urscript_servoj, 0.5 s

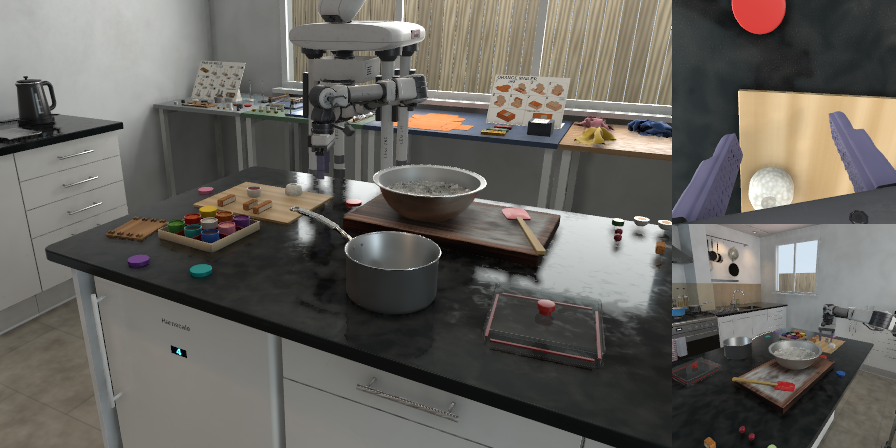R joints -72 106 85 109 74 89 -137, 690 129 97, 1 0 -100, 99 17 1, 66. Torso joints 654. Base. Camera 2207 766 557, -87 -34 -36, -37 93 0
servoj([-1.2570, 1.8475, 1.4883, 1.8947, 1.2917, 1.5558, -2.3917])
rq_move(101)
set_torso([0.654])
set_base([0.000, 0.000, 0.0000])

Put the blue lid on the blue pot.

servoj([-1.2572, 1.8473, 1.4877, 1.8957, 1.2917, 1.5552, -2.3923])
set_base([-0.055, -0.010, 0.2614])
